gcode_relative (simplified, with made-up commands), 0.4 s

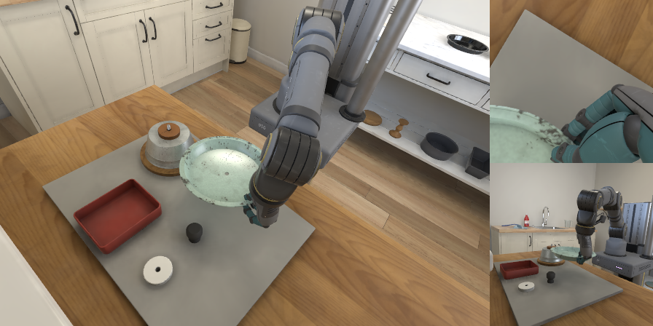R 506 139 114, -28 -70 -66, 24 62 -75, 0, tips 13 31 104, 17 41 105, 3 41 104. Base. Camera 786 279 555, -59 -35 -73, -61 78 12

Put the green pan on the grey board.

G91 G1 X3.1 Y10.4 Z-55.4 A-0.1 B0.2 C-6.4 S0.0
M100 (index) 0.0 0.9 0.9
